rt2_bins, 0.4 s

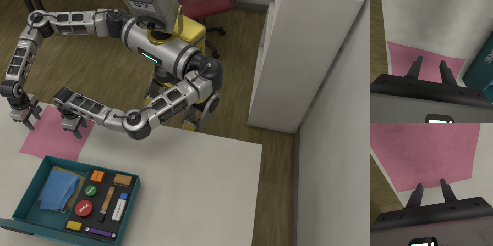R 494 -332 56, 0 0 -100, 90 44 0, 44. L 403 -140 66, 0 0 -100, 89 45 0, 44. Base. Camera 688 625 1132, -44 -36 -82, -62 78 0

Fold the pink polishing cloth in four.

0 128 127 110 128 128 128 153 134 111 104 128 128 128 153 128 128 128
